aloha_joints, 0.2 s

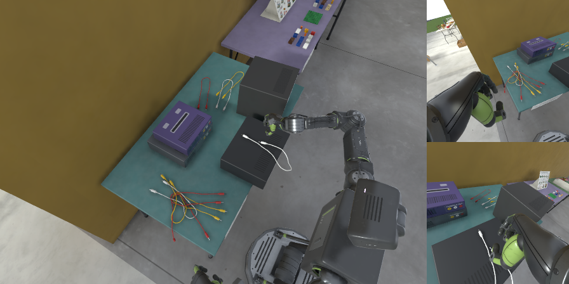R joints 72 75 -61 122 53 -90 102, 477 -366 313, 27 20 -94, 59 -81 -1, 11, tips 17 28 106, 18 66 107, 6 44 74, -10 40 66, -22 39 59. L joints 71 96 -44 119 108 -68 35, 378 335 419, 0 -42 -91, -100 1 -1, 11, tips 18 -29 107, 17 -65 108, 6 -44 74, -10 -40 66, -22 -39 59. Torso joints 454. Base. Camera 337 380 1391, 26 -44 -86, -86 -51 0
[1.236, 1.683, -0.767, 2.083, 1.881, -1.191, 0.610, 0.11, 0.018, -0.029, 0.107, 0.017, -0.065, 0.108, 0.006, -0.044, 0.074, -0.010, -0.040, 0.066, -0.022, -0.039, 0.059, 1.250, 1.307, -1.059, 2.125, 0.919, -1.571, 1.785, 0.12, 0.017, 0.028, 0.106, 0.018, 0.066, 0.107, 0.006, 0.044, 0.074, -0.010, 0.040, 0.066, -0.022, 0.039, 0.059, 0.454, 0.000, 0.000, 0.000]

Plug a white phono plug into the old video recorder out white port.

[1.236, 1.683, -0.767, 2.083, 1.881, -1.191, 0.610, 0.12, 0.018, -0.029, 0.107, 0.018, -0.065, 0.108, 0.006, -0.044, 0.074, -0.010, -0.040, 0.066, -0.021, -0.039, 0.059, 1.222, 1.202, -1.099, 2.049, 0.810, -1.665, 1.912, 0.12, 0.018, 0.028, 0.106, 0.018, 0.065, 0.108, 0.006, 0.044, 0.074, -0.010, 0.040, 0.066, -0.021, 0.039, 0.059, 0.454, 0.000, 0.000, 0.000]
